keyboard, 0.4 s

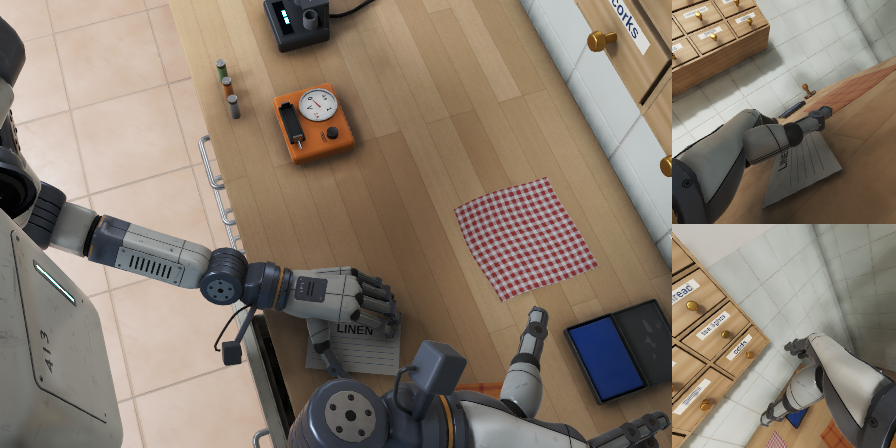R 208 575 127, 66 37 65, 69 4 -72, 96, tips 15 -12 123, 21 106 124, 4 106 125, -13 107 122, -28 104 102. L 56 983 277, 65 75 -15, -75 66 7, 11, tips 100 -46 83, 21 -69 125, 4 -74 125, -13 -68 122, -27 -76 109. Camera 981, 0 91 41, 100 0 0

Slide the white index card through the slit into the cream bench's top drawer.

L> d1 r9 s1 x5 index -1 7 0 middle 0 1 1 ring 0 0 -1
